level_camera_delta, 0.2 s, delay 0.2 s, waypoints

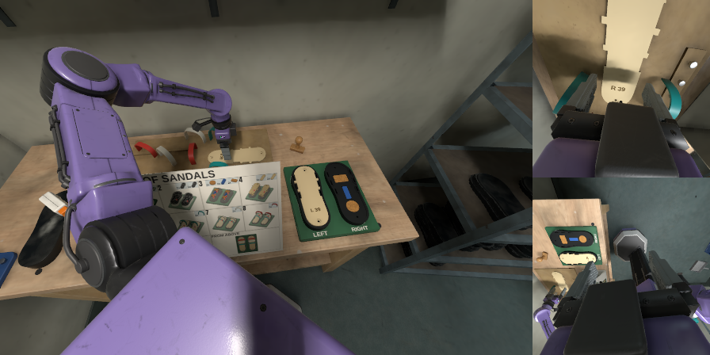R 422 200 89, 0 100 0, 30 0 -95, 94. L -155 586 549, 0 100 0, 9 0 -100, 83. Base. Head 34 55. Camera 650, 0 82 57, 100 0 0

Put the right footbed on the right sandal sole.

R500500500 L501539499499500499500 B500500499 E497496
